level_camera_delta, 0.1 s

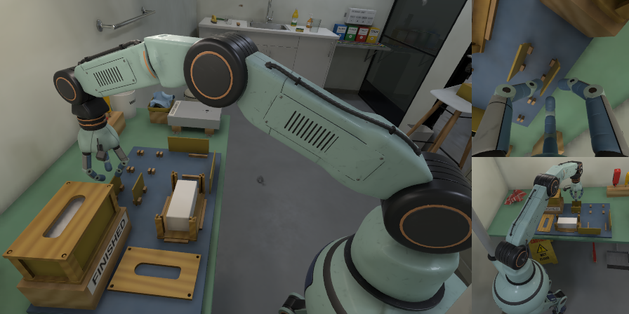R -318 464 521, 1 100 0, -100 1 2, 29, tips 0 -22 146, 19 11 146, -19 11 146. Base. Camera 572, 5 59 80, 100 -8 0

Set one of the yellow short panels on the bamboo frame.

R499504500500500501502t500499500i501501500m499500500
